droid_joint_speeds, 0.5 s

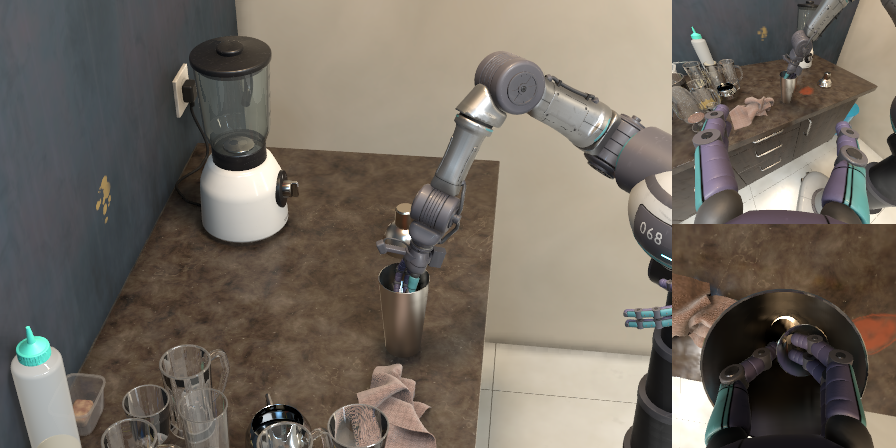R joints 136 18 -1 102 131 22 -32, 384 -282 114, 25 -15 -96, -49 -87 0, 7, tips 0 -8 95, 8 11 96, -8 8 96. L joints 151 78 39 127 -19 -35 26, 292 122 312, 26 -92 -30, -96 -26 -4, 83, tips 0 50 96, 8 -49 97, -8 -49 97. Torso joints 373. Camera 1277 838 1249, -46 -68 -57, -81 58 -3

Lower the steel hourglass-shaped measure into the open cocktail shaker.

[0.40, 0.10, 0.01, 0.05, 0.11, 0.31, -0.20, 0.76, 0.000, -0.013, 0.000, 0.000, 0.007, 0.000, 0.000, 0.002, 0.000, 0.00, 0.00, 0.00, 0.00, 0.00, 0.00, 0.00, 0.00, 0.000, 0.000, 0.000, 0.000, 0.000, 0.000, 0.000, 0.000, 0.000, 0.000]
